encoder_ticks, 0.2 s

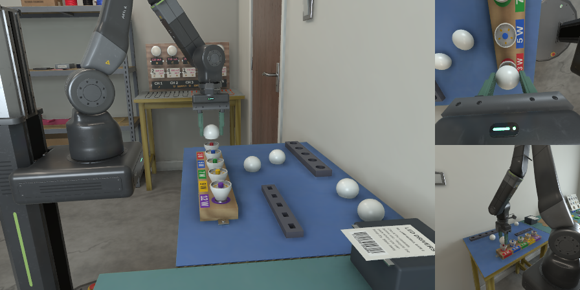R joints -22 30 115 0 35 113, 395 64 904, 0 0 -100, -100 1 0, 51. Torso joints 472. Base. Camera 316 -899 1148, 10 95 -29, 99 -11 -2
1800,2385,3361,2049,2448,3329,51,472,0,0,2048

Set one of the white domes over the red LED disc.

1798,2397,3363,2048,2433,3330,50,472,0,0,2048
